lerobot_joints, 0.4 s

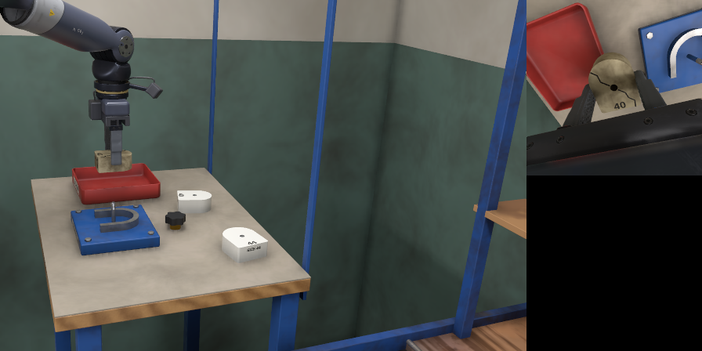R joints -27 39 72 0 70 -143, 514 233 914, 0 -1 -100, -16 -99 1, 55. Torso joints 428. Camera 106 -911 1296, 53 78 -33, 84 -55 7
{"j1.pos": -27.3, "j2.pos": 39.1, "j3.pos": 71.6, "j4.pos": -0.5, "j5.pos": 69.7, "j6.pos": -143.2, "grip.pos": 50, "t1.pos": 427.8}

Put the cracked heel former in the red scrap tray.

{"j1.pos": -33.0, "j2.pos": 50.3, "j3.pos": 55.8, "j4.pos": -0.4, "j5.pos": 73.9, "j6.pos": -138.0, "grip.pos": 41, "t1.pos": 427.9}
